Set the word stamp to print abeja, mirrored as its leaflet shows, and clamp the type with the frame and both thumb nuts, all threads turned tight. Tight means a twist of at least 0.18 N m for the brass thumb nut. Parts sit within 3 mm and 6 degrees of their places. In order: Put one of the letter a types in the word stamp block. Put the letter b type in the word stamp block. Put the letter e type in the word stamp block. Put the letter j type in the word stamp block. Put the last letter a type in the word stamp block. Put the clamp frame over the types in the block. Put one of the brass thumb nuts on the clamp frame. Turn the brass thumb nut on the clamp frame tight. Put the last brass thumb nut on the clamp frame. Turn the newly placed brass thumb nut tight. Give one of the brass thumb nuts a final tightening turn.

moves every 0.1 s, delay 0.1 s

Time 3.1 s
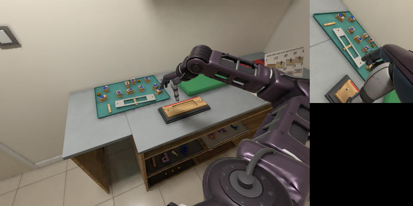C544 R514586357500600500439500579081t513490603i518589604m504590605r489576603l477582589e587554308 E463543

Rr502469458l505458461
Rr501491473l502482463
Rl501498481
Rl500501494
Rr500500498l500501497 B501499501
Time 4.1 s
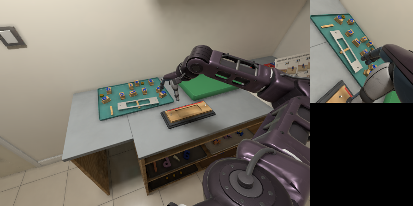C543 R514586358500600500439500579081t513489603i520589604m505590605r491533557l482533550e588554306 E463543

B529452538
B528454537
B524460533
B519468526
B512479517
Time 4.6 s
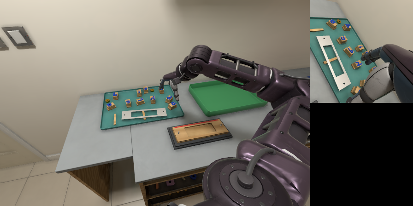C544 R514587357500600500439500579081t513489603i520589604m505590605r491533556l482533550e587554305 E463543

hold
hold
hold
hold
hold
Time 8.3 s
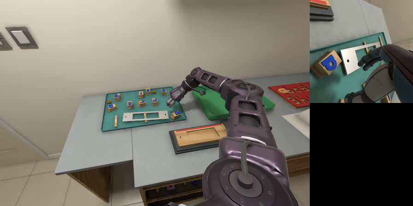C544 R527627385486595529416504446054t513506605i520572605m505573605r491534555l482533550e567567325 E463543

R502497484497498500500
R504495471494497499500
R503497468494497499500
R500502475495498499500
R499503485
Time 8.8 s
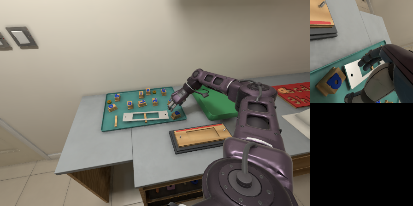C544 R528627375486596523418501443054t513506605i520572605m505573605r491534555l482533550e572565322 E463543

R499501494498499500500
R499500498
hold
hold
hold
R503501504500506500500
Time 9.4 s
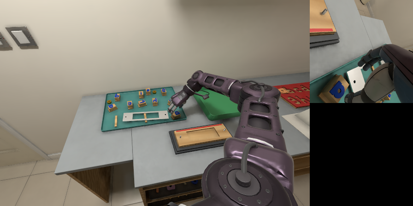C544 R528627372486597520418500442054t513506605i520572605m505573605r491534555l482533550e574565321 E463543

R506503508500511500500
R506511506e498500502
R502519502500503500500
R499523500
R499524499
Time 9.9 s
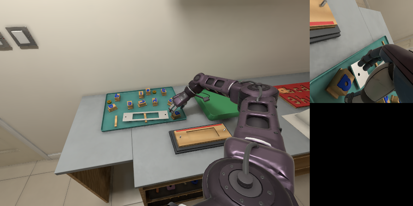C544 R530632375488597521413500451054t513506605i520572605m505573605r491534555l482533550e573566321 E463543

R500518499
R499511499
R499504499
R499501499
hold
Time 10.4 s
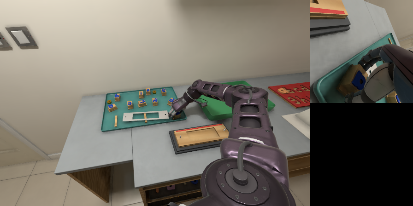C544 R530640375488597521413500451054t513506605i520572605m505573605r491534555l482533550e570569322 E463543

hold
Rt500505500i500494500m500494500
Rt500511500i500488500m500488500
Ri500489500m500488500
Rt500505500i500495500m500495500
Rt500502499i500499499m500499499
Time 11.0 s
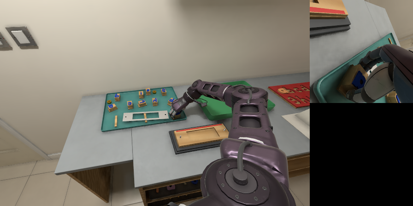C544 R530640375488597521413500451039t513512605i520563606m505563606r491534555l482533550e570569322 E463543

Rt501510498i500496499m500497498r500500499l501500498
Rt501516497i499493499m500494498r500500497
Rt501517497i499492499m500493498
R499498499t501517497i499490498m499491498l501500498
R500493499r500500498
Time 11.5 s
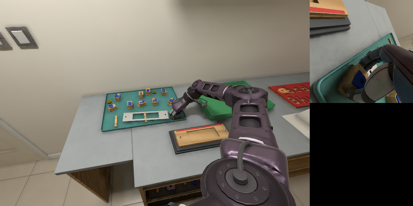C544 R530640375488597521413500451037t513514604i520563605m506564605r492534553l482533548e570569322 E463543

R500486499r500500498l500500498
R500476499r500500498l500500498
R499468499
R499464499m500492498r500500498l500500498
R499465498
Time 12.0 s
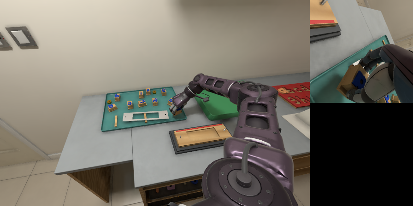C544 R530631375488597521413500451037t513513604i520563605m505563605r492534550l482533546e573566321 E463543

R500477499
Rr500501498l500501499
hold
R499500499
hold
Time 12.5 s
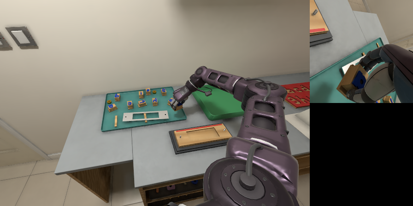C544 R530622375488597521413500451037t513513604i520563605m505563605r492535548l482534544e575563319 E463543

R501495498500507499500
R504486497500518498500
R512481492500529496500
R521483484499537495500
R527489478499541496500
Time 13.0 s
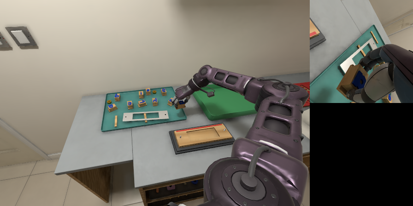C544 R533617373498597523403504478037t513513604i520563605m505563605r492535548l482534544e582560314 E463543

R529493476499541497500
R528496476499539498500e525486462
R527498476498537499500
R526500477499535499500
R526502478499533499500
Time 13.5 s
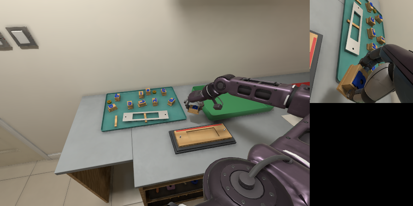C544 R549615361517597515411508545037t513513604i520563605m505563605r492535548l482534544e596551295 E463543

R524504479500532499500e509489475
R524506479500532499500e509495475
R525508478500533499500e507500478
R527513475500536498500e507504479
R524515476501534498500
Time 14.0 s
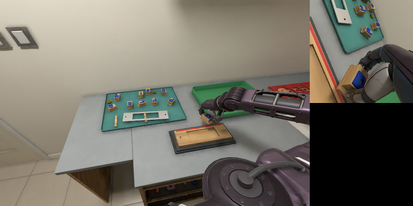C544 R562618350524597503450510586037t513513604i520563605m505563605r492535548l482534544e601547281 E463543

R518516481501527499500
R510513489500517500500
R504507495
hold
R499499500500500499500
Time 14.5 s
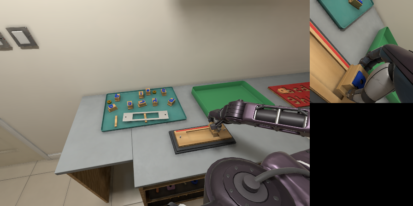C544 R569624343525597496481509598037t513513604i520563605m505563605r492535548l482534544e603550276 E463543

hold
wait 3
R498500500
R498501500
hold
Rt500517497r500501499l500501499
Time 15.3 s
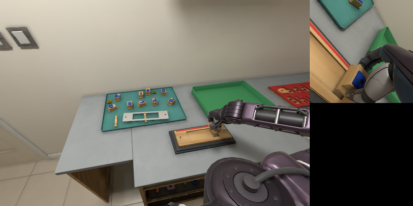C544 R569624343525597496481509598037t513513604i520563605m505563605r492535548l482534544e603550276 E463543

hold
hold
R503505501499501500500
R507511503
R507515503
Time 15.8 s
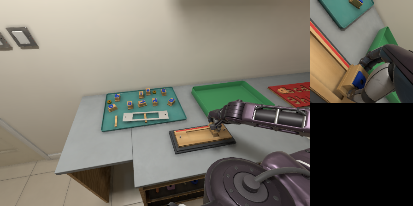C544 R570625343525597495482510598037t512513604i520563605m505563605r492536547l482535543e603550277 E463543

R504514501
R502512500
R501510500
R500506502
R499503503
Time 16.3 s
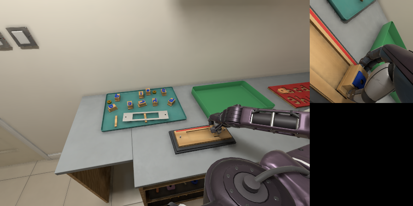C544 R573632344525597495482510598037t512513604i520563605m505563605r492536547l482535543e603551279 E463543

R499501502503500501500
R500502499506500501500
R500503497507500501500
R500503497506500501500
R500502498504500501500
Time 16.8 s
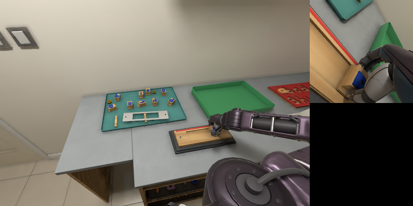C544 R573633344524597501482504598037t512513604i520562605m505563605r492536547l482535543e603553277 E463543

R500501499
Rt502518497
R500501500
hold
R500500500
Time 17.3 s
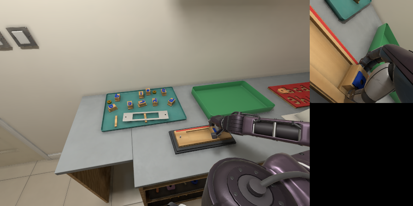C544 R573634344523597504482500598037t512513604i520562605m505563605r492536547l482535543e604554275 E463543

hold
hold
hold
Rt501509499i499496500m500496499
Rt499500500i499500500m500499500
Rt500498500i500502500m500502500
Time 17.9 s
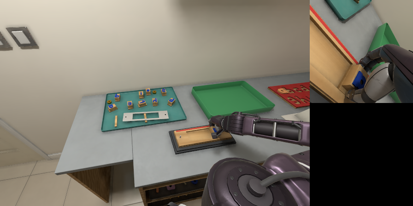C544 R574634344523597504482500598037t513513605i520563605m505563605r492536547l482535543e604554275 E463543

Rt500496500i500504500m500504500
Rt500493500i501509500m500509500r500500501l500500501
Rm500508500r500499505l501498502
Rt500497500i500505500r500499504l501498504
Rl500499503
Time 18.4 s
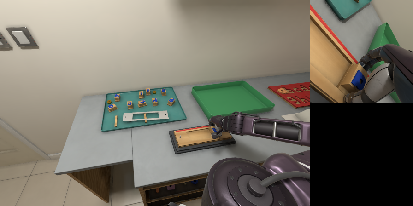C544 R574634344523597504482500598053t513506605i520571605m505571605r492535548l482534544e604554275 E463543

R498497500t500501500r500498503l500500502
R498491500l500500503
R499484500r500499503
R499477499
R493476506500502501500l500500501
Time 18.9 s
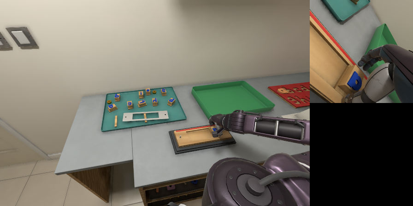C544 R574631344523597504482500598054t512506605i520573605m505573605r492533553l482533548e604552274 E463543

R483480519500506502500r500501501l500500501e497501516
R473485533500510503500e492511535
R465488543500513505500e486515548
R461490548500515506500e480516555
R459492549500517506500
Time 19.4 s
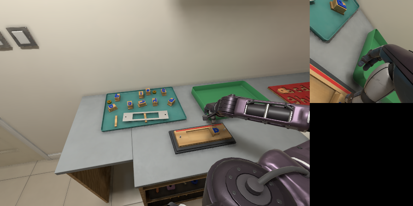C544 R566622353520598502492500600054t512506605i520573605m505573605r492534555l482533550e601554285 E463543

R459495548501518506500
R459498548502518507500
R460502548502518507500
R460504548503518507500
R460509547503518507500
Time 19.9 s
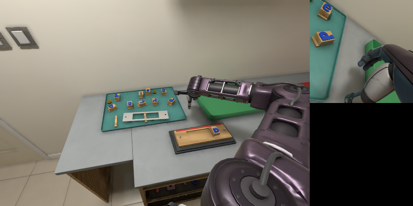C544 R544620380506600498526501597054t512506605i520573605m505573605r492534555l482533550e583559313 E463543

R460513545504518507500
R466516538504516506500
R475517526504512504500
R486513514503507503500
R494507505
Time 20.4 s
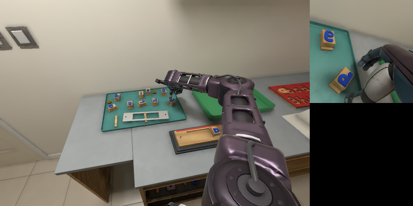C544 R526627400495600502552501585054t512506605i520573605m505573605r492534555l482533550e559565329 E463543

Re498498501
hold
hold
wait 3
R501498498
hold
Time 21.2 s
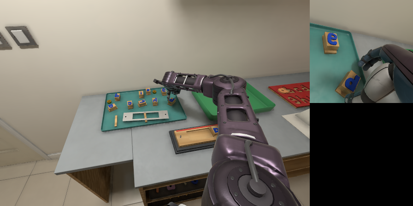C544 R524628402494600504554500584054t512506605i520573605m505573605r492534555l482533550e557564330 E463543

hold
R500499499
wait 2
R504501503500504499500
R508503507500508499500
R506510506
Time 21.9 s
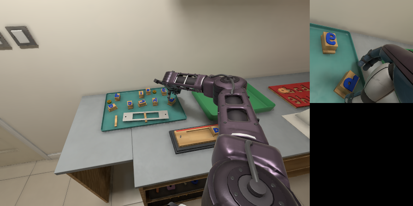C544 R525628402494600504555500583054t512506605i520573605m505573605r492534555l482533550e556565330 E463543

R502517502
R500522499
R500521499
R500516499
R500510499
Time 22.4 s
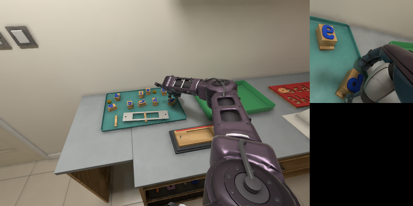C544 R527637404495600504560500580054t512506605i520573605m505573605r492534555l482533550e552569331 E463543

hold
R499501498
hold
hold
hold
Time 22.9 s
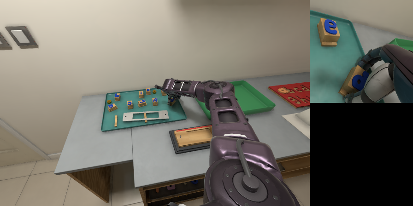C544 R527640404495600504559500580054t512506605i520573605m505573605r492534555l482533550e552570331 E463543

Rt500511500i500488500m500488500
hold
Rt500511500i500490500m500489500
Rt500499500i500499500m500499500
R500499499t501506499i500497499m500498499
Rt501513498i499495499m500495498r500500498l501500498
R500499499t501518497i499493499m500493498
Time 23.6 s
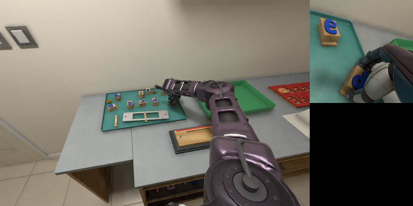C544 R527639404495600504560500580039t512511605i520563606m506564606r492534555l482533550e552570331 E463543

Ri499492499r500500497
R500496499t501518497i499490499m499491498l500500498
R500490499i499490498r500500498
R500481499r500500498l500500498
R499471499r500500498l500500498
